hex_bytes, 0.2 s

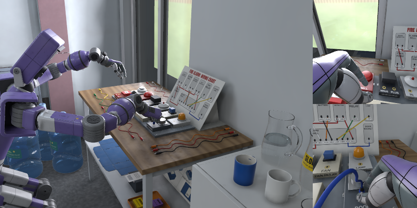R -8 688 1525, -1 85 53, 100 -1 3, 0, tips 18 37 124, 16 57 126, 7 45 63, -10 43 56. L -212 540 1891, 48 83 -29, -62 9 -78, 7, tips 15 -31 125, 16 -62 126, 6 -44 74, -10 -40 66. Base. Camera 1552, 0 36 93, 100 -1 0

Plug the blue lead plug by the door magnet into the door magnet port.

8298007B8800800800FED7F08028048067F47F9800800800800800800800800800800800800ED2800800800800800800800800800800800800800800800
